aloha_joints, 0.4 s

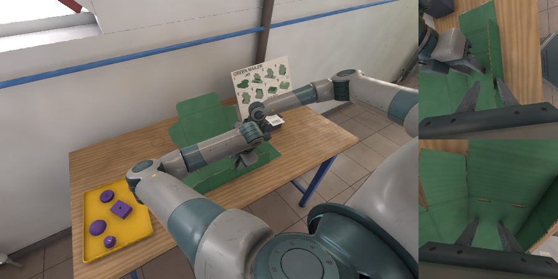R joints 74 31 -102 91 -90 48 -34, 605 -52 19, 0 43 -90, -100 0 0, 56. L joints 64 18 -88 115 45 -91 4, 532 -19 80, 34 -9 -94, -94 -1 -34, 50. Torso joints 772. Base. Camera 91 336 762, 64 -33 -70, -48 -88 -3
[1.124, 0.321, -1.537, 2.015, 0.784, -1.586, 0.074, 0.39, 1.290, 0.540, -1.783, 1.585, -1.578, 0.832, -0.585, 0.43, 0.772, 0.000, 0.000, 0.000]

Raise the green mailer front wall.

[1.121, 0.278, -1.566, 2.084, 0.786, -1.703, 0.151, 0.39, 1.270, 0.529, -1.797, 1.569, -1.597, 0.821, -0.586, 0.44, 0.771, 0.000, 0.000, 0.000]
